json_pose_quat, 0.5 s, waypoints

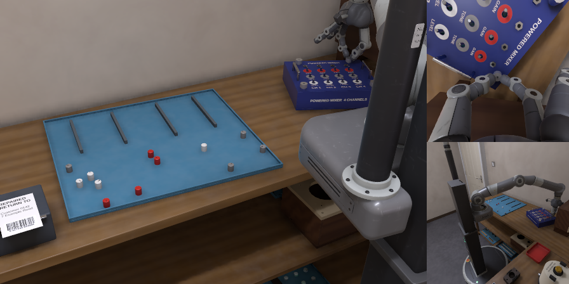R 734 -336 904, 0 0 -100, 96 27 0, 8, tips 0 -17 176, 30 124 158, 0 15 178, -30 125 157. Base. Camera -567 599 1549, 79 -28 -55, -33 -94 0
{"arm": {"position": [0.734, -0.336, 0.904], "rotation": [0.001, 0.605, 0.797, -0.001], "gripper": 0.008, "thumb": [0.000, -0.017, 0.176], "index": [0.030, 0.124, 0.158], "middle": [0.000, 0.015, 0.178], "ring": [-0.030, 0.125, 0.157]}, "base": [0.000, 0.000, 0.000]}

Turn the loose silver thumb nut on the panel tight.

{"arm": {"position": [0.734, -0.336, 0.910], "rotation": [-0.002, 0.472, 0.882, -0.001], "gripper": 0.007, "thumb": [0.000, -0.016, 0.175], "index": [0.030, 0.125, 0.157], "ring": [-0.030, 0.126, 0.156]}}
